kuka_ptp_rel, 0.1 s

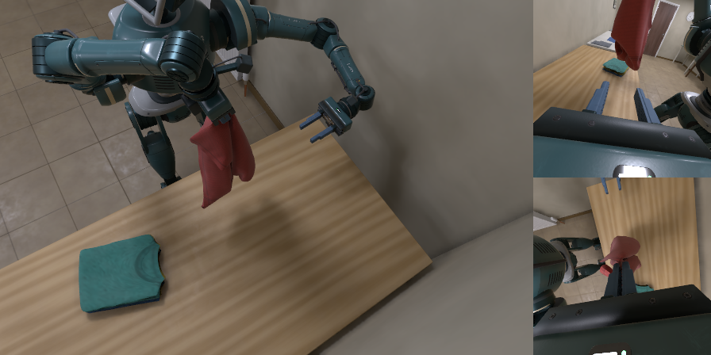R joints 146 12 -117 56 -25 99 -46, 445 -41 1378, 0 31 -95, 100 1 0, 3. L joints 42 68 -40 91 -28 75 -83, 447 245 1099, 2 -98 -17, -100 -2 0, 45. Torso joints 430. Base. Camera 846 -243 2010, -33 29 -90, 53 85 8

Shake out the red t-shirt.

R: PTP_REL {A1 -0.17, A2 -0.08, A3 -0.04, A4 -0.25, A5 -0.03, A6 0.07, A7 -0.13}
R: GRIP(5.2)
L: PTP_REL {A1 0.13, A2 -0.19, A3 -0.08, A4 -0.21, A5 -0.13, A6 0.07, A7 0.08}
